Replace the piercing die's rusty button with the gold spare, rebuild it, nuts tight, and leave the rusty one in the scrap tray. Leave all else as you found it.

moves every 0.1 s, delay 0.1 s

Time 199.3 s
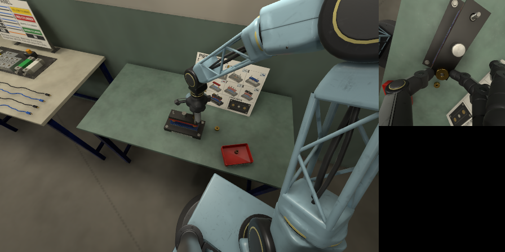C559 R511668366500600500469500595033t500471675i530615665m500527678r470612666e562518302

R500500500500455500500m500496500
R500499500500472500500t500505500m500495500
R501499500500493500500t500502499m500497499r500502499
R501499500500519500500t500505498i500499501m500493498r500499501
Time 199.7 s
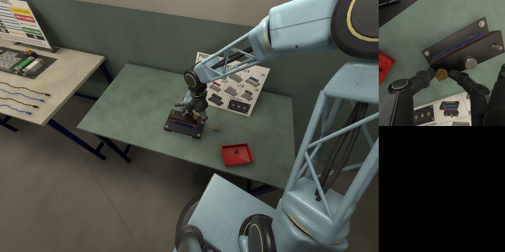C559 R511668366500600500433500574026t500474676i530624657m500524678r470625656e567519303

R500500500500539500500t500509496i500495505m500486495r500495504
R500500500500548500500t500511496i500491508m500483494r500493506
R500500500500549500500i500492507r500492506e484495493
R500499500500549500500t500511497i500492506m500483494r500492506
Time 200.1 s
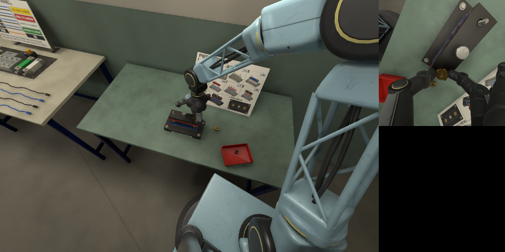C559 R511668366500600500490500600023t500476675i530617664m500522677r470618662e560517301

R500499500500549500500i500492506r500492506
R500500500500548500500i500494504r500492505
R500500500500548500500r500492505
R500499500500548500500t500509497m500486495r500494504
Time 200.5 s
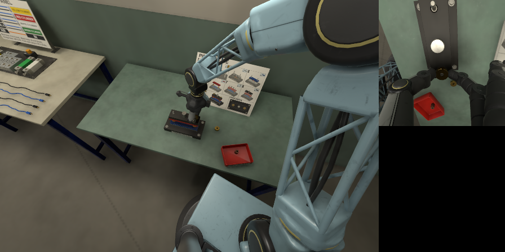C559 R511668366500600500552500586023t500476676i530608670m500522677r470610668e554516298

R500499499500548500500t500504499m500494498r500501500
R500500499500549500500t500499500m500500501r500505497
R500500500500527500500i500500501m500501500
R500500500500488500500t500499500
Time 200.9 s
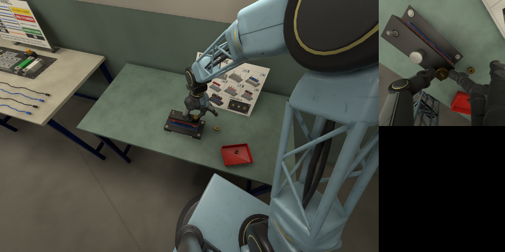C559 R511668366500600500595500532026t500475676i530609669m500525678r470610668e546515295

R501500500500460500500t500499500i500500501m500500499
R501500500500451500500t500497500m500501500
R500500499500451500500t500496500m500503500e520503508
R500500500500451500500t500496500
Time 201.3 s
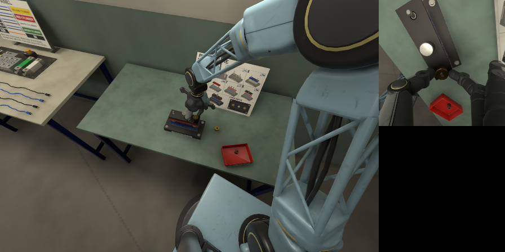C559 R511668366500600500556500583030t500472676i530608670m500526678r470612667e552516297

R500499500500452500500i500505496r500504498
R500499500500452500500i500508494r500508494
R500500500500452500500i500509493m500501500r500509493
R501500500500452501500t500503500i500513489m500498500r500509492
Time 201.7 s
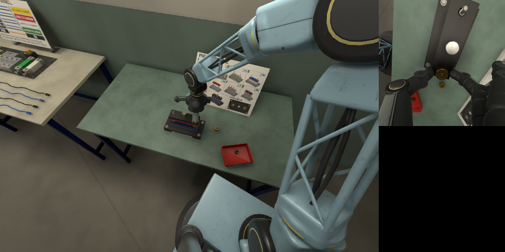C559 R511667366501600500496500600035t500469676i530614666m500528678r470617663e558517300

R501500500500452501500t500505500m500495500
R501499500500455500500t500505500
R500500500500472500500t500505500m500495500
R500501500500493500500t500502499i500501500m500498499r500500501
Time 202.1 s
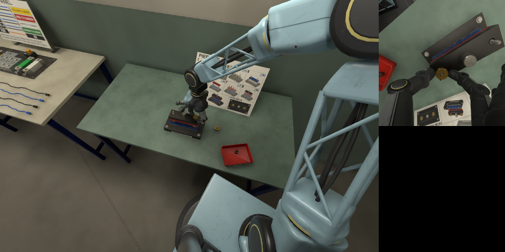C559 R511667366500600500434500575027t500473676i530624657m500524678r470624657e566519303

R500500500500519500500t500505498i500496504m500492497r500497503e495498499
R500500500500539500500t500509497i500493506m500486495r500493506
R500500500500548500500t500511496i500493506m500483494r500493506
R500500500500549500500i500492506r500492506
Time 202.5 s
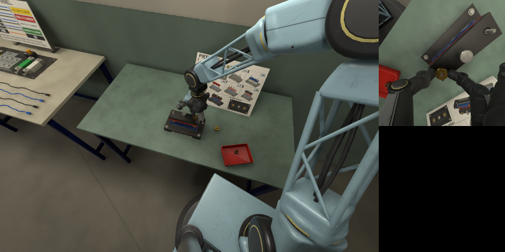C559 R511668366500600500473500596023t500475675i530619662m500522677r470619661e562518302

R500500500500549500500i500492506r500492506
R500499500500548500500i500492506r500492506
R500500500500548500500t500511497i500492505r500492505
R500500500500548500500i500492505r500492505
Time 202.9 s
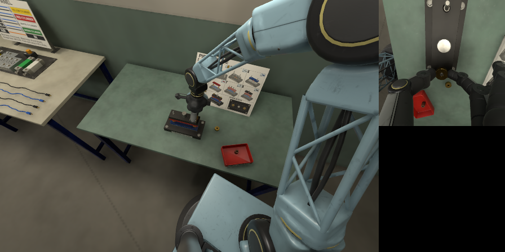C559 R511668366500600500544500590023t500475675i530610668m500522677r470610668e554516298

R500499500500548500500t500509497i500494504m500486495r500494504
R500500500500549500500t500504499i500501500m500494499r500501500e486499494
R500500500500549500500t500499500i500505497m500499500r500505497
R500500500500537499500m500501500
